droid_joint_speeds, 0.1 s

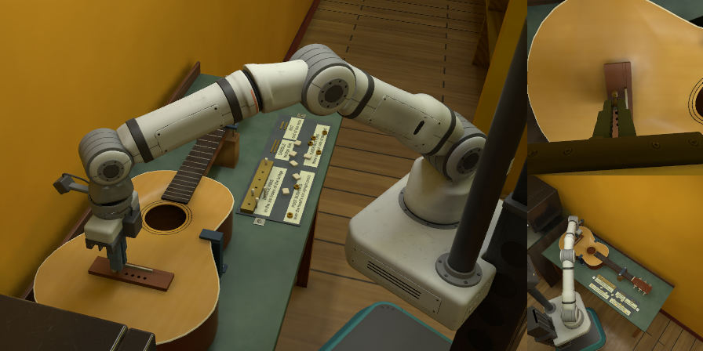R joints -66 52 54 0 74 39, 341 647 140, 0 0 -100, 47 -89 0, 7. Torso joints 429. Base. Camera -342 1083 940, 51 -61 -61, -74 -67 5

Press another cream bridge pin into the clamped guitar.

[-0.01, 0.07, -0.03, 0.00, -0.04, 0.01, 1.00, 0.000, 0.000, 0.000, 0.00]
